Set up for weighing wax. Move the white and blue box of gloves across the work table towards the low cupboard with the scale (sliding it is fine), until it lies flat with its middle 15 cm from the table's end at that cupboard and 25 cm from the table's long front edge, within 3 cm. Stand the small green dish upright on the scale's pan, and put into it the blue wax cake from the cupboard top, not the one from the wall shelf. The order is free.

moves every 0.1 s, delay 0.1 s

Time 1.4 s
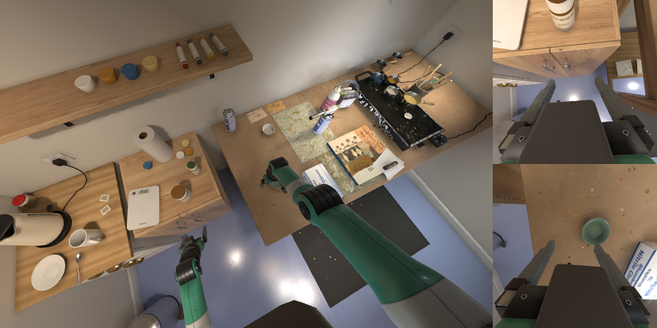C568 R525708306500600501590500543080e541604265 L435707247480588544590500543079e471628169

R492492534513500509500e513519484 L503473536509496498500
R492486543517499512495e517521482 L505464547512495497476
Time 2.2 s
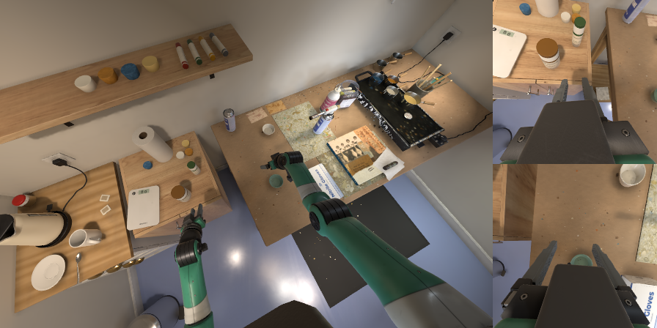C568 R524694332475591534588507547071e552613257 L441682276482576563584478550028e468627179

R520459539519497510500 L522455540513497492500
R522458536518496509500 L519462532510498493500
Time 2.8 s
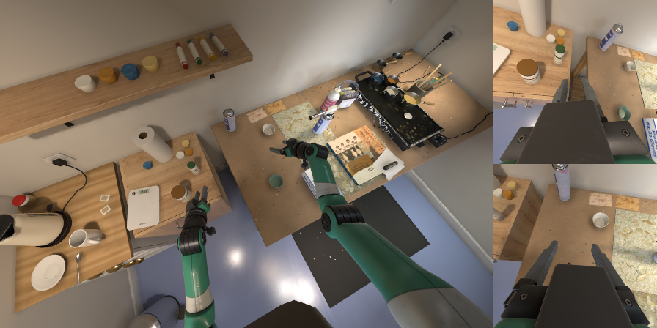C568 R534675348460574555584505554068e560616254 L448668288486568572580465549028e468627184

R521469515513497503500
R516476511510498502500
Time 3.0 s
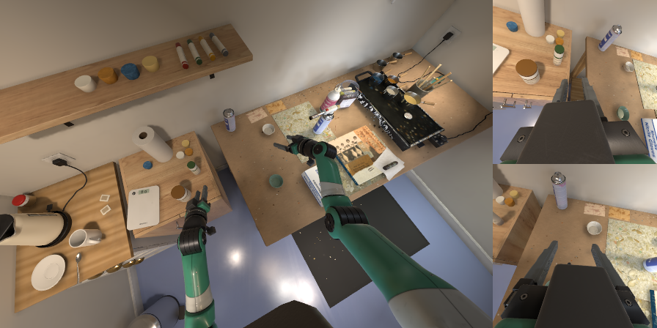C568 R537671350459570559583503556068e562616254 L448667289486568572580464549028e468627184

R510485507
hold
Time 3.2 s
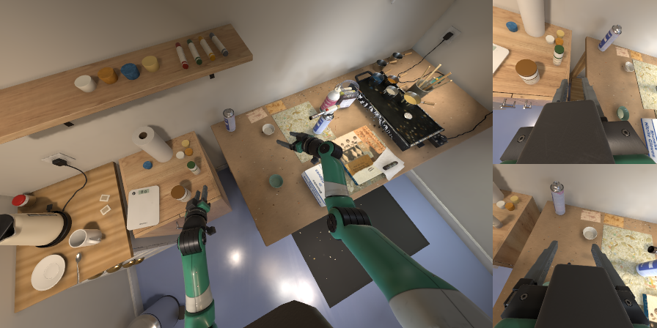C568 R540667351457566562582501557068e563616254 L448667289486568572580464549028e468627184

hold
hold
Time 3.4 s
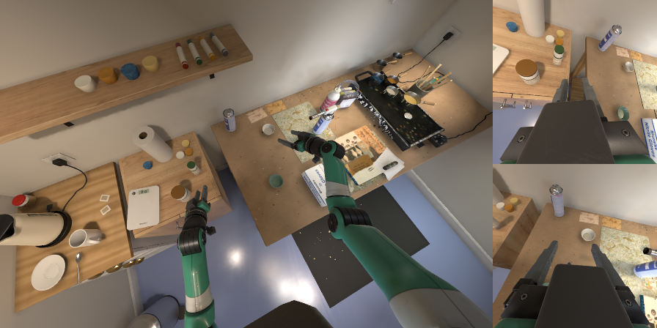C568 R541666352457565563582500557068e564616253 L448667289486568572580464549028e468627184

R500499500
hold
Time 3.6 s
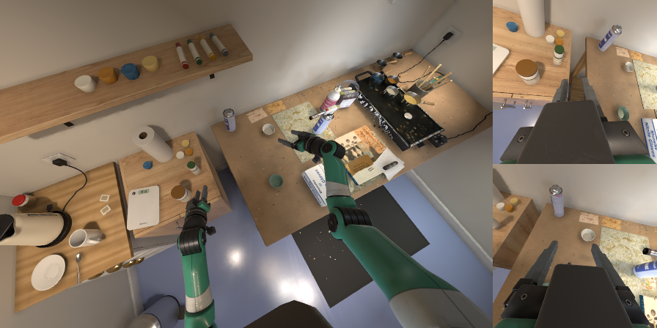C568 R541666352457565563582500557068e564616253 L448667289486568572580464549028e468627184

hold
hold
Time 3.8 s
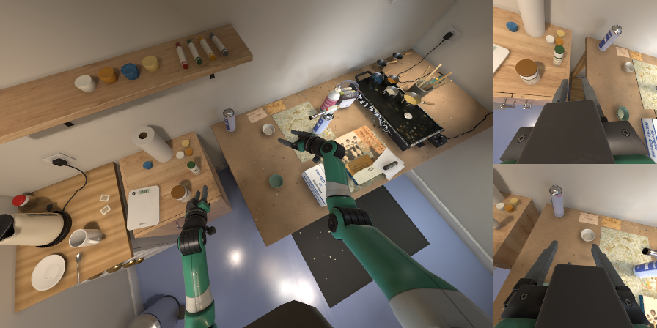C568 R541666352457565563582500557068e564616253 L448668289486568572580464549028e468627184

B499496495
B496486482
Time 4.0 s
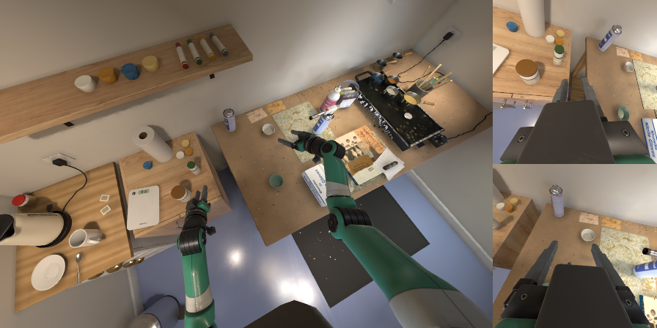C568 R541666352457565563583500556068e565616253 L449667289487568572580465548028e469627185

B491473465
B486461449
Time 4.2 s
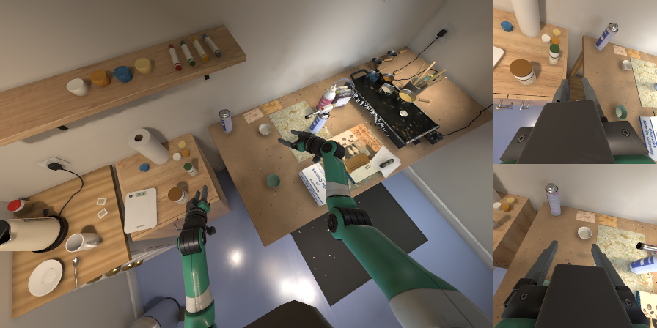C569 R547670349458565563583500555068e567621250 L454672287488568572581464547028e471631182

B483452438
B481448433
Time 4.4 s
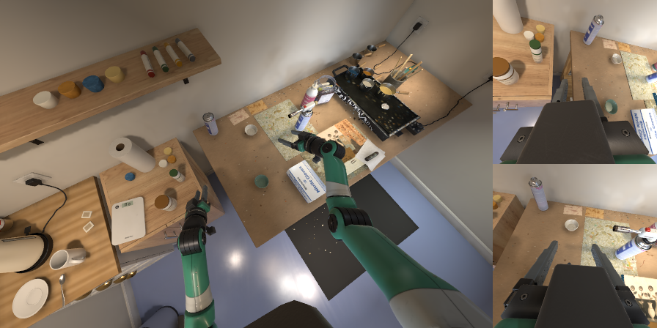C569 R560669353460565565585500553068e579619253 L465670294490568573582464545028e480629189

B481448433
B483453439
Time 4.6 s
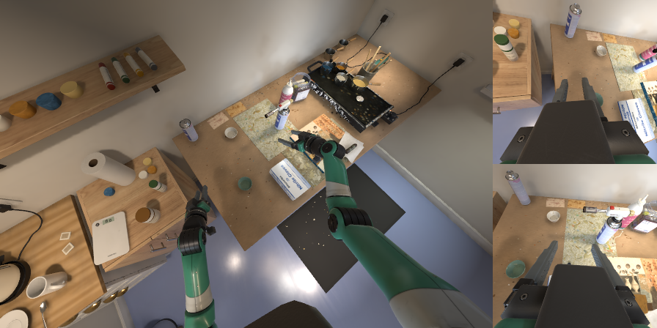C569 R563670352461565565586500552068e580620252 L467672294491568573582464544028e481631189

B486462450
B490473465
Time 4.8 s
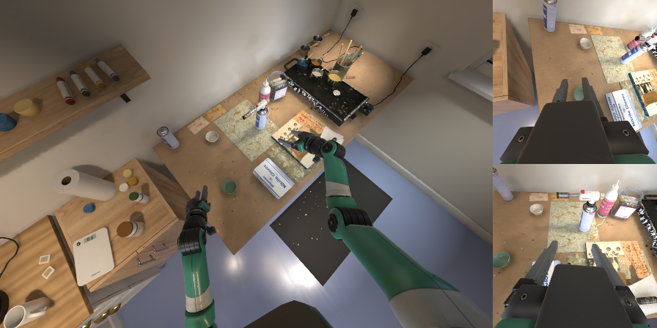C568 R553668353458565563583500556068e571618254 L459670291487568572580464548028e475629185

B495487482
hold
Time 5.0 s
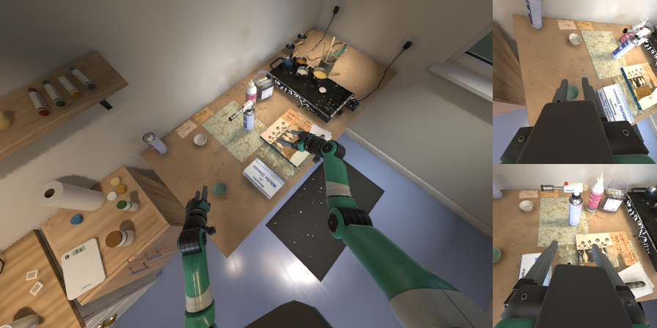C569 R550669352458565563583500555068e571620253 L457671290488568572580464547028e474630186

hold
R500500500501500500500
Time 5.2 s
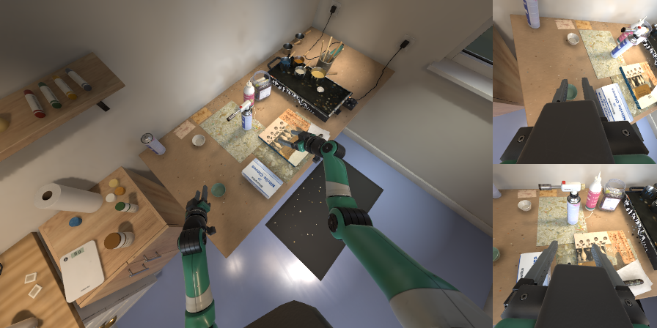C568 R546667350457565563583500557068e570617252 L454668287486568572580465549028e473628183

hold
hold
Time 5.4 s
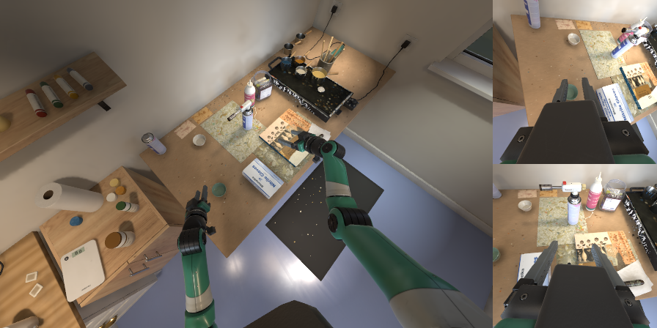C569 R547669352457565563583500556068e570620253 L454671290487568572580464548028e473630185

hold
hold
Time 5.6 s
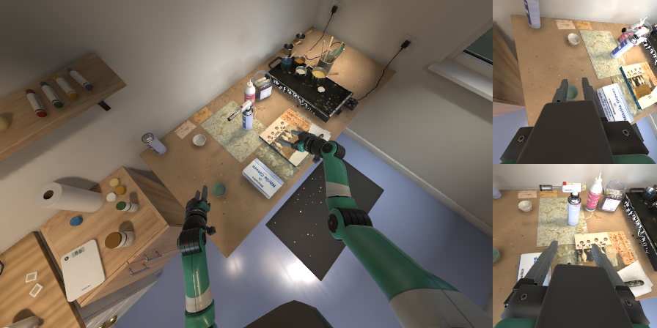C569 R547669352457564563583500556068e570620253 L454671290487568572580464548028e473630185

R500502500 L500502500
R500506500e500506500 L500506500e500506500
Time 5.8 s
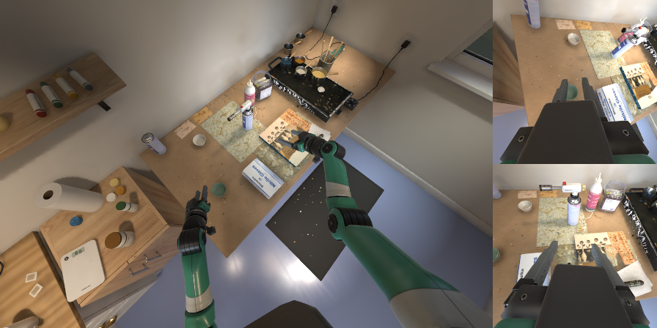C569 R547669352457564563583500556068e570620253 L454671290487568572580464548028e473630185

R500513500e500513500 L500513500e500513500
R500520500e500521500 L500520500e500521500
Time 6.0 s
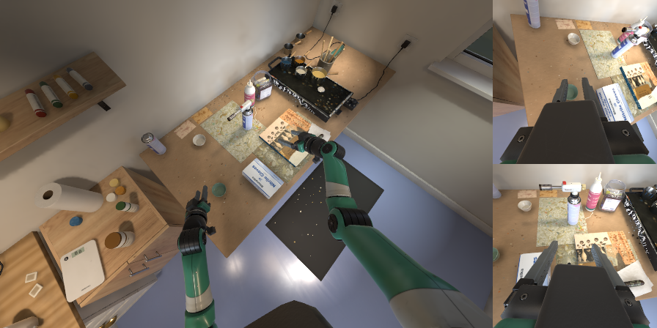C568 R547668351457564563583500556068e570617252 L454669288487568572580464548028e473628183

R500527500e500525500 L500526500e500526500
R500533500e500527501 L500532500e500528500
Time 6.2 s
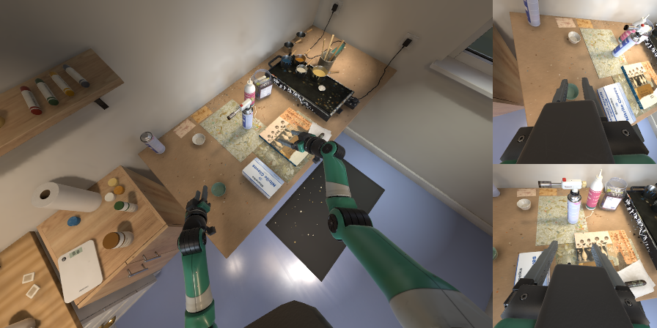C568 R552669351457564563583500557068e575619252 L459670288487568572580464548028e479629183

R500534500e500528501 L500534500e500529500
R500532500e500529501 L500532500e500529500
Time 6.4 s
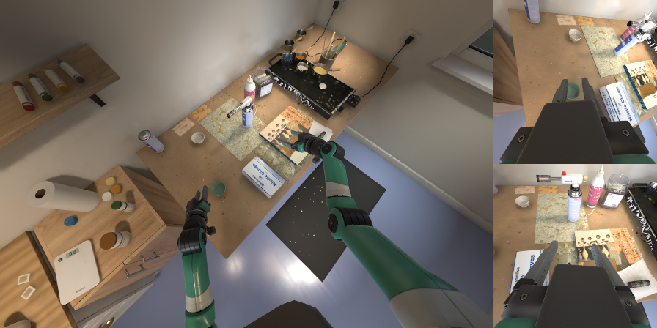C569 R543672351457564563582500557068e566620253 L450673288486568572580464549028e470630184

R500529500e500529500 L500530500e500529500
R500529500e500529500 L500529500e500529500
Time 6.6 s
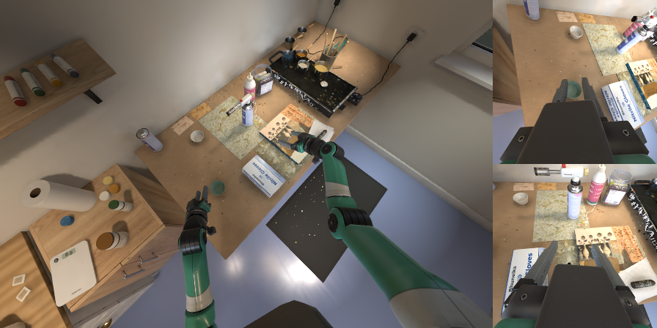C568 R544672355456564563582500558068e568621257 L452673291486568572579464549028e473631187

R500529500e500529500 L500530500e500529500
R500528500e500529500 L500529500e500529500
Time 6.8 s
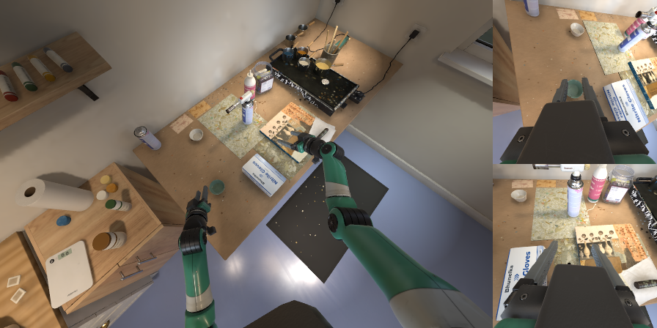C569 R547672347457564563582500557068e570621248 L454674284487568572580464548028e474631179

R500528500e500529500 L500529500e500529500
R500529500e500529500 L500529500e500529500
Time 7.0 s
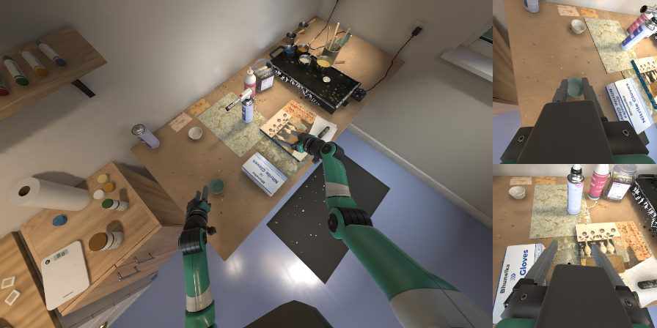C569 R545676349457564563583500556068e568625250 L452678286487568572580464548028e471636182

R500530500e500529500 L500529500e500529500
R500530500e500529500 L500529500e500529500
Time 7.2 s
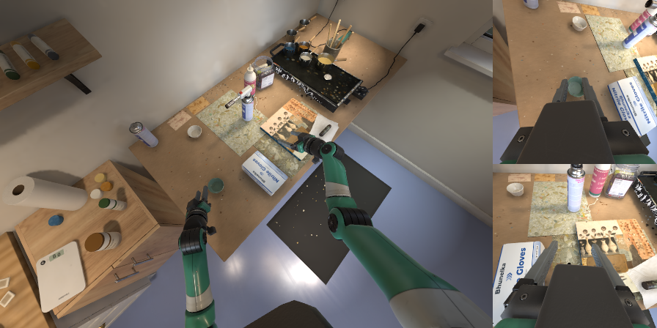C569 R544669349456564563582500557068e569617251 L452671285486568572579464549028e473627181

R500528500e500529500 L500528500e500529500
R500528500e500529500 L500528500e500529500
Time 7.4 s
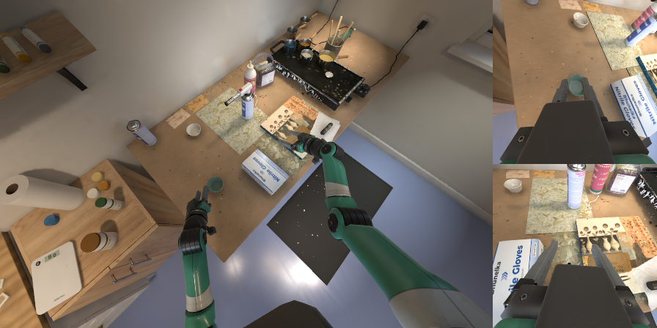C568 R549671349457564563582500557068e572619250 L456673285486568572580464549028e476629181

R500528500e500529500 L500528500e500529500
R500529500e500529500 L500528500e500529500
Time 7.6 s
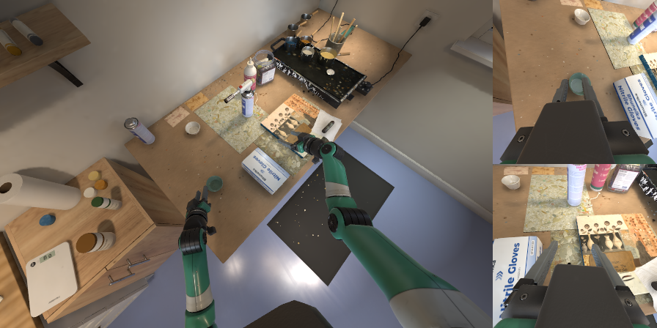C569 R546669353457564564583500556068e569618254 L453671291487568572580464548028e472628186

R500529500e500529500 L500529500e500529500
R500527500e500529500 L500527500e500529500
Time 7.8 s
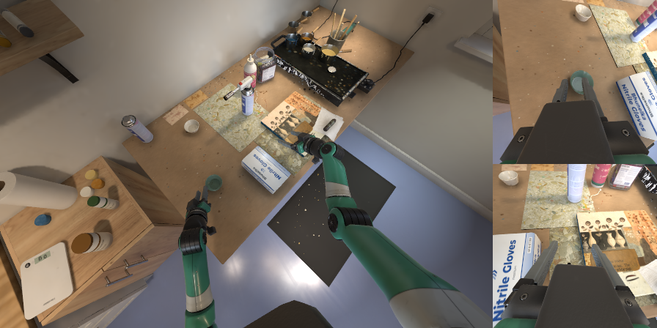C568 R545672351456564563582500557068e569620253 L453673288486568572580464549028e473631184

R500522500e500529499 L500522500e500529500
R500515500e500523499 L500516500e500522500
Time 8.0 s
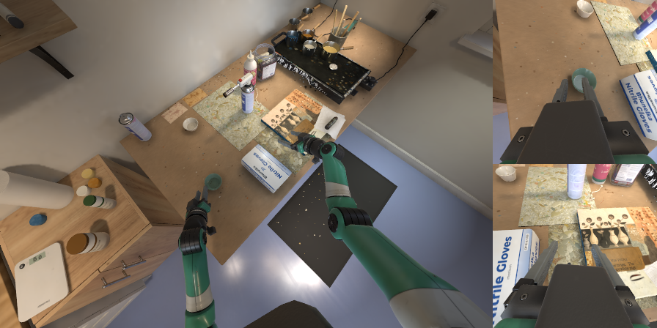C569 R545668347456564563582500557068e569616249 L453670284486568572580464549028e473627180

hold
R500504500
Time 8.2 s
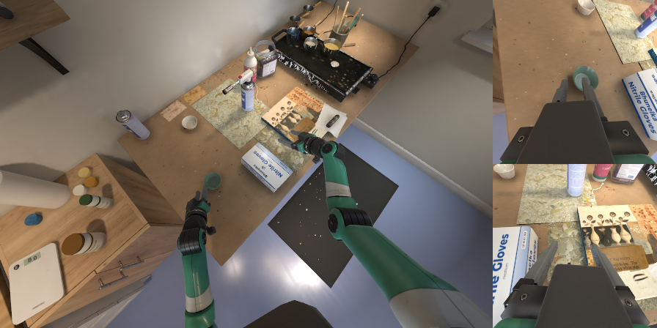C569 R544669346456564563582500557068e567620247 L451671283486568572580464549028e472630178

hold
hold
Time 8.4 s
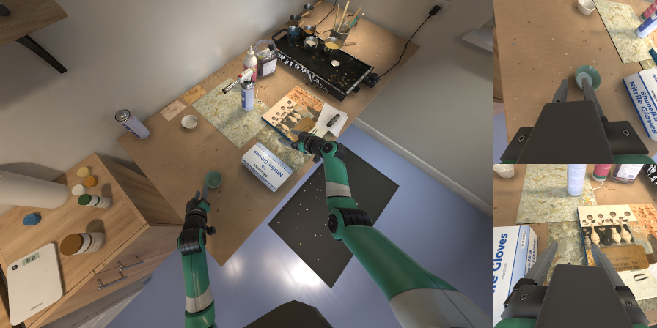C569 R544668346456564563582500557068e567619247 L451670283486568572580464549028e472629178

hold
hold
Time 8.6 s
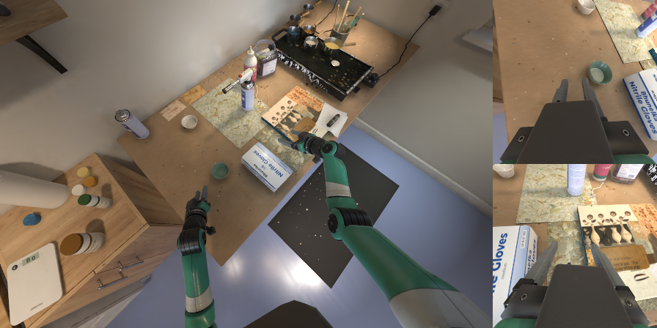C569 R544668346456564563582500557068e567619247 L451670283486568572580464549028e472629178

R499511495500501500496 L502505509500501500500
R499522490499503500492 L505510518500502500500
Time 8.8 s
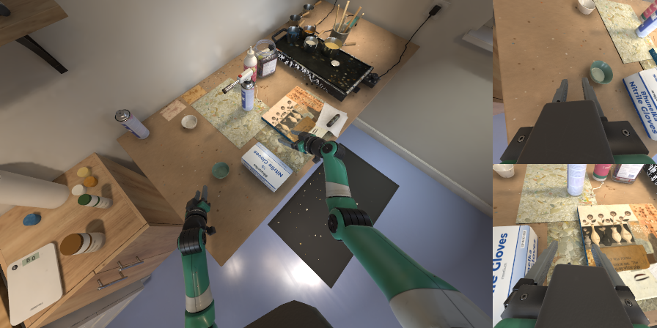C569 R544669346457564563582500557068e567619247 L451670283486568572580464549028e472629179

R498533485499504500500 L507514527500503500500
R498537484499504499500 L508516531500503500500
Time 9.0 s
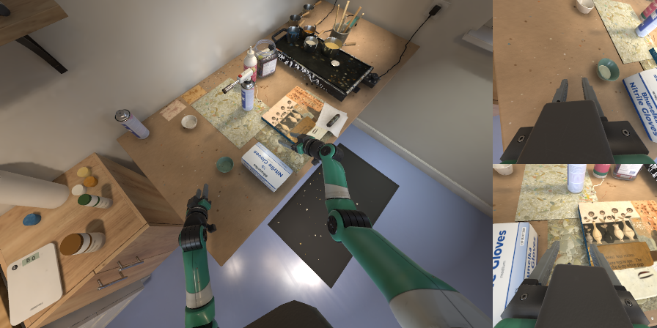C569 R543672345457565563583500556060e567620246 L452672286487568572580464548028e471629180

R498536484499504499500 L507515529
R499531486 L507512525500502500500
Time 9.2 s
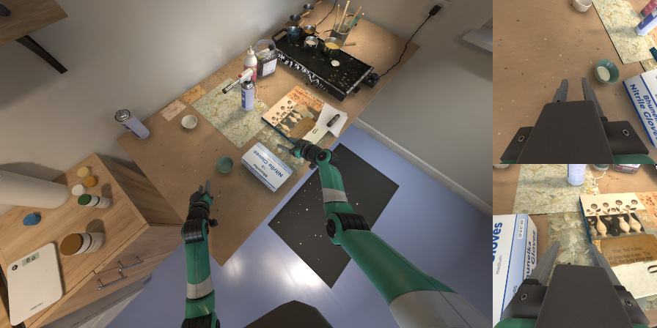C569 R543679341459565564584500554060e566621244 L454675292488568572581464547028e471627187

R500521490499503500500 L505508516
R500512494
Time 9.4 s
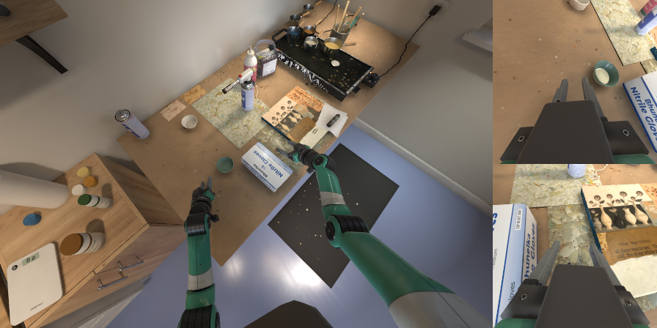C569 R543683340460565564585500553060e566622243 L454676295489568573581464546028e471626189

hold
L500501501
